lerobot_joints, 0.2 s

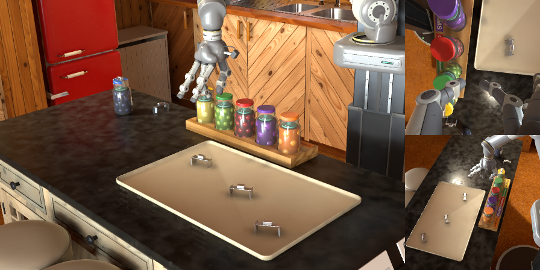R joints 55 33 11 105 -23 50 -43, 429 -393 197, -1 -2 -100, 99 -15 0, 30, tips 0 -27 176, 30 124 157, 0 26 178, -30 125 157. Torso joints 922. Base. Camera 1980 683 816, -75 -55 -38, -57 82 -5
{"j1.pos": 55.0, "j2.pos": 32.5, "j3.pos": 11.0, "j4.pos": 105.0, "j5.pos": -23.4, "j6.pos": 49.8, "j7.pos": -42.6, "grip.pos": 19, "thumb_x.pos": 0.0, "thumb_y.pos": -27.4, "thumb_z.pos": 176.0, "index_x.pos": 30.3, "index_y.pos": 124.4, "index_z.pos": 156.7, "middle_x.pos": 0.0, "middle_y.pos": 25.5, "middle_z.pos": 178.3, "ring_x.pos": -30.3, "ring_y.pos": 124.6, "ring_z.pos": 157.1, "t1.pos": 921.9, "forward.pos": 0.0, "left.pos": 0.0, "turn_left.pos": 0.0}

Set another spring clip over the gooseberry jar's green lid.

{"j1.pos": 49.0, "j2.pos": 32.4, "j3.pos": 11.3, "j4.pos": 105.7, "j5.pos": -24.5, "j6.pos": 48.5, "j7.pos": -37.8, "grip.pos": 20, "thumb_x.pos": 0.0, "thumb_y.pos": -28.3, "thumb_z.pos": 176.0, "index_x.pos": 30.3, "index_y.pos": 124.4, "index_z.pos": 156.6, "middle_x.pos": 0.0, "middle_y.pos": 25.7, "middle_z.pos": 178.3, "ring_x.pos": -30.3, "ring_y.pos": 124.9, "ring_z.pos": 156.8, "t1.pos": 921.9, "forward.pos": 0.1, "left.pos": 0.0, "turn_left.pos": 0.0}
